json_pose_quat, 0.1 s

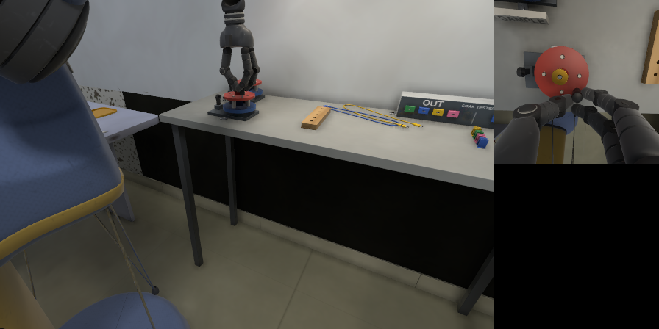R 633 -9 969, 4 -4 -100, 25 -97 5, 3, tips 0 -17 176, 15 17 178, -15 2 175. Base. Camera 30 -637 1152, 62 62 -48, 70 -71 -2
{"arm": {"position": [0.633, -0.009, 0.969], "rotation": [0.023, 0.991, 0.128, 0.018], "gripper": 0.003, "thumb": [0.000, -0.017, 0.176], "index": [0.015, 0.017, 0.178], "middle": [-0.015, 0.002, 0.175]}, "base": [0.000, 0.000, 0.000]}

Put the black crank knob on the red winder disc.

{"arm": {"position": [0.632, -0.009, 0.962], "gripper": 0.000, "thumb": [0.000, -0.009, 0.174], "index": [0.015, 0.003, 0.173]}}
